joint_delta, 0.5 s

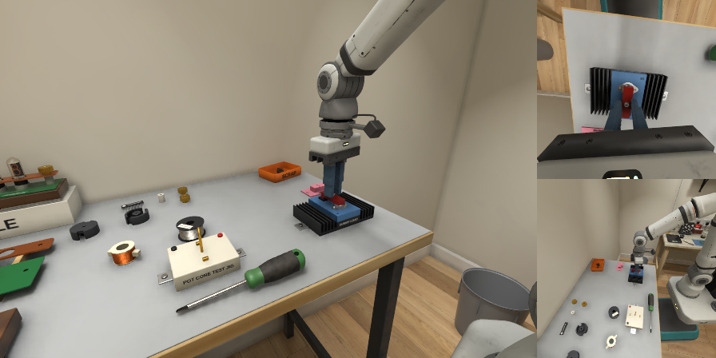R joints 12 6 121 0 52 168, 449 -80 886, 0 0 -100, 0 100 0, 16. Torso joints 341. Base. Camera 128 344 1107, 74 -57 -35, -62 -78 -3

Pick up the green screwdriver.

R498483485499531497536
